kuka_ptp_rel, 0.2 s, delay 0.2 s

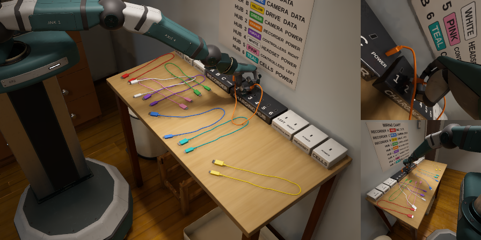R joints -63 85 43 0 -28, 431 717 53, 39 15 -91, 8 98 19, 5, tips 18 32 106, 18 60 108, 6 44 64. Torso joints 699. Base. Camera 1170 -73 897, -62 39 -68, 57 82 -5

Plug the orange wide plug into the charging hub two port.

PTP_REL {A1 -0.14, A2 -0.37, A3 0.90, A4 -0.53, A5 0.08}
GRIP(0.0)
